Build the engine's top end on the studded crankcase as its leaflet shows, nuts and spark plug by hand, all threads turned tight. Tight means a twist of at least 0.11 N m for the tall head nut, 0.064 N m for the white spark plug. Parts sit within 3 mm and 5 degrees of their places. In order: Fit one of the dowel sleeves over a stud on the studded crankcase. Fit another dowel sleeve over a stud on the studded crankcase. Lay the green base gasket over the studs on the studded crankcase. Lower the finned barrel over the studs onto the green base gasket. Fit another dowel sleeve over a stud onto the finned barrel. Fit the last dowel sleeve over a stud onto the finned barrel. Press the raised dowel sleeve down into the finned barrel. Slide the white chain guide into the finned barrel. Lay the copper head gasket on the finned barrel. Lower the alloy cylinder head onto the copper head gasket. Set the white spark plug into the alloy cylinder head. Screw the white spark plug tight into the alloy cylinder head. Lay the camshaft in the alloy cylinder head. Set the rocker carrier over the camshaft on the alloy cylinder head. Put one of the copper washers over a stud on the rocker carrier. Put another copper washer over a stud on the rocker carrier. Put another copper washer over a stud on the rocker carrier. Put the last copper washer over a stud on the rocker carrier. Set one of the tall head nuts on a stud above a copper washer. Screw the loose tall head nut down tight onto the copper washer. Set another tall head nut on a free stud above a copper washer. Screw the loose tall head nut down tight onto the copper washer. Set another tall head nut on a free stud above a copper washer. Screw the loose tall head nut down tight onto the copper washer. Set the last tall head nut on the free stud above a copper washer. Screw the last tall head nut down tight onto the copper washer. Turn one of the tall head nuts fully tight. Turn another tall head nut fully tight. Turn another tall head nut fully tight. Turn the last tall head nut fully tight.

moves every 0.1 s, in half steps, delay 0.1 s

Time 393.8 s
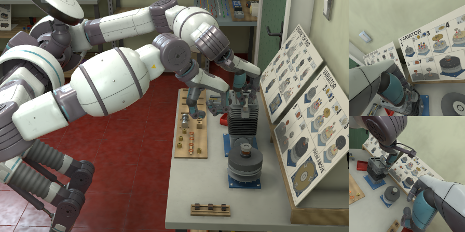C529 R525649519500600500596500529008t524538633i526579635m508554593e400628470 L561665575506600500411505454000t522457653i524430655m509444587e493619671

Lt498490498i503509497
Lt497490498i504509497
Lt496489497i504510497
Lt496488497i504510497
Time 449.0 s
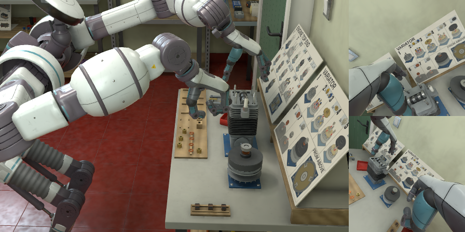C529 R525649519500600500596500529008t524538633i526579635m508554593e400628470 L562652593500600499400500497119t521513652i530372654m506374655e492612700

Lm500498500
L500496508t500499501i500502501m500501500
L496486529500504500500e493486528
L491478555500510500500
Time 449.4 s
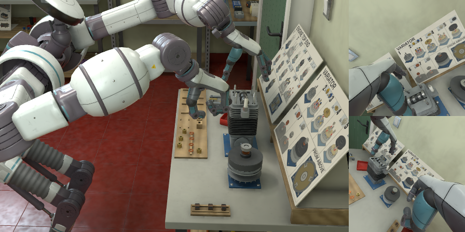C529 R525649519500600500596500529008t524538633i526579635m508554593e400628470 L562651594500600499400500498119t521514652i530372654m506371655e491611702

L485480578500516500500
L485492595500520502500
L484504601500524502500i500499500e477520617
L484514601500526502500e471524618
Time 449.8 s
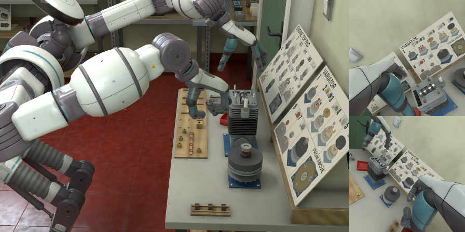C529 R525649519500600501596500529008t524538633i526579635m508554593e400628470 L559648608501600500400501508119t521512652i530373654m506371655e489612717

L482518602500526502500e468534615
L482524602500526502500e467540607
L483532599498526502500e462544604
L485540597498526502500e457542599
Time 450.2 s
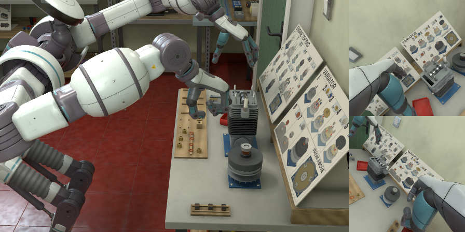C529 R525649519500600501596500529008t524538633i526579635m508554593e400628470 L555652633501600500405501530119t521512652i530373655m506371655e480621747

L485544595500526502500
L484550591500526502500
L485558585500526502500
L486566580500526502500e451548571
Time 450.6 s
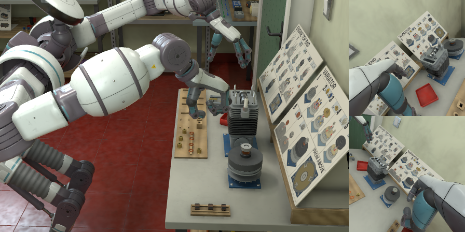C529 R525649519500600501596500529008t524538633i526579635m508554593e400628470 L551661651501600500411501546119t521512652i530373655m506371655e473629762

L488572574500526502500e455546560
L489578567498526502500e456546554
L491588557498526502500
L493590544500526502500
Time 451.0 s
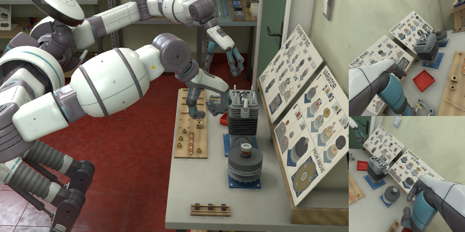C529 R525649519500600501596500529008t524538633i526579635m508554593e400628470 L548678668500600499423501564119t521512652i530373655m506371655e461642778

L494596532500524502500
L498588521500518500500e485536515
L498574513500512500500
L499550506500508500500
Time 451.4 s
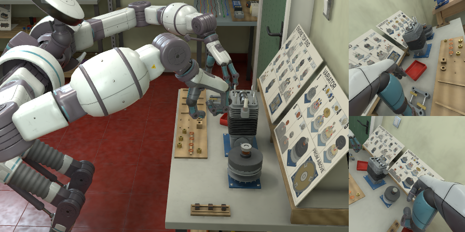C529 R525649519500600500596500529008t524538633i526579635m508554593e400628470 L547698675500600500435500576119t521512652i530373655m506371655e457650782

L498524502
hold
L500498500
hold
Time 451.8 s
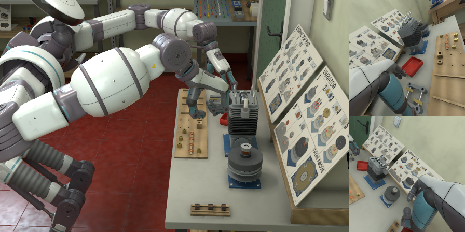C529 R525649519500600500596500529008t524538633i526579635m508554593e400628470 L547702675500600500437500577119t521512652i530373655m506371655e457652782

hold
hold
L500504500
L500508498
L500512498
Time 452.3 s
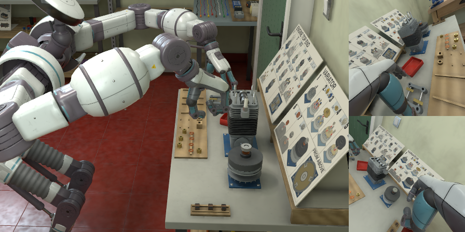C529 R525649519500600500596500529008t524538633i526579635m508554593e400628470 L547703675500600500437500577119t521512652i530373655m506371655e457652782

L500512500
L500512500
L500512500
L498512500500500502500
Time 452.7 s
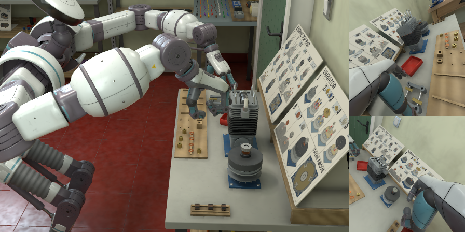C529 R525649519500600500596500529008t524538633i526579635m508554593e400628470 L547705675500600500437500577119t521512652i530373655m506371655e457653782

L498512500
L500512498
L500512498
L500510500
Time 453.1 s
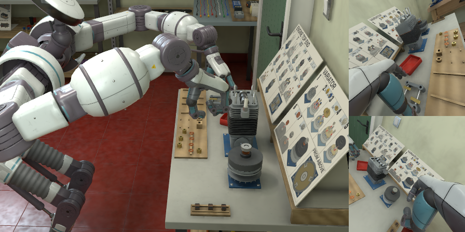C529 R525649519500600500596500529008t524538633i526579635m508554593e400628470 L547708675499600500437500577119t521512652i530373655m506371655e457654782

L500510500
L500512500
L500512500
L500512500
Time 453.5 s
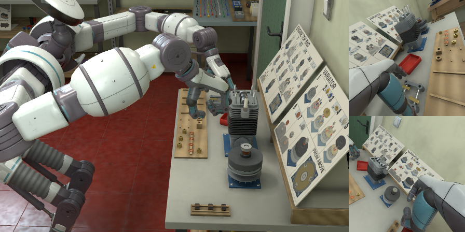C529 R525649519500600500596500529008t524538633i526579635m508554593e400628470 L547710675499600500437500577119t521512652i530373655m506371655e457655782

L500512500e496498503
L500512500
L500510500
L500512500
